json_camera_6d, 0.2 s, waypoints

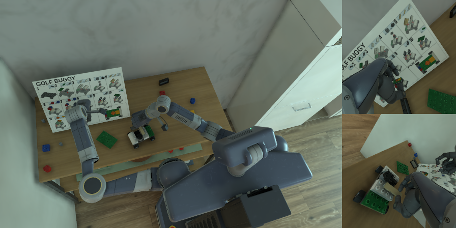R -171 66 1325, -19 28 94, -89 35 -28, 4, tips 17 33 107, 18 59 108, 7 45 62, -10 42 56, -22 42 51. L -405 1 1229, -8 47 88, 16 88 -45, 11, tips 17 -29 107, 18 -65 108, 6 -43 74, -10 -40 66, -22 -39 59. Base. Camera 1268, 9 -47 -88
{"right": {"position": [-0.171, 0.066, 1.325], "rotation": [0.407, 0.894, -0.187, -0.894, 0.349, -0.280], "gripper": 0.004, "thumb": [0.017, 0.033, 0.107], "index": [0.018, 0.059, 0.108], "middle": [0.007, 0.045, 0.062], "ring": [-0.010, 0.042, 0.056], "little": [-0.022, 0.042, 0.051]}, "left": {"position": [-0.405, 0.001, 1.229], "rotation": [0.983, -0.107, 0.150, 0.165, 0.878, -0.450], "gripper": 0.011, "thumb": [0.017, -0.029, 0.107], "index": [0.018, -0.065, 0.108], "middle": [0.006, -0.043, 0.074], "ring": [-0.010, -0.040, 0.066], "little": [-0.022, -0.039, 0.059]}, "base": [0.000, 0.000, 0.000]}

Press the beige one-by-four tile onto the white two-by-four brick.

{"right": {"position": [-0.172, 0.068, 1.328], "rotation": [0.407, 0.894, -0.186, -0.894, 0.349, -0.280], "gripper": 0.000, "thumb": [0.019, 0.045, 0.100], "index": [0.020, 0.047, 0.101], "middle": [0.007, 0.044, 0.063], "ring": [-0.010, 0.043, 0.056], "little": [-0.021, 0.041, 0.052]}, "left": {"position": [-0.404, 0.001, 1.229], "rotation": [0.985, -0.096, 0.145, 0.152, 0.879, -0.452], "gripper": 0.012, "thumb": [0.017, -0.029, 0.107], "index": [0.018, -0.065, 0.108], "middle": [0.006, -0.044, 0.075], "ring": [-0.010, -0.040, 0.065], "little": [-0.021, -0.039, 0.059]}, "base": [0.000, 0.000, 0.000]}
